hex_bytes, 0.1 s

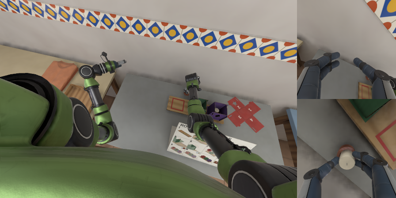R 358 856 510, 0 100 0, -80 0 -60, 30, tips 0 -25 145, 12 22 146, -12 24 146. L -183 571 557, 41 54 74, 85 -51 -11, 33, tips 0 26 145, 12 -24 146, -12 -24 146. Base. Camera 908, 0 90 44, 100 0 0

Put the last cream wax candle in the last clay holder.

800800800800800800E0D8008008008008197FF800818809800800800800800800BDE800800800800800800800800800800800800
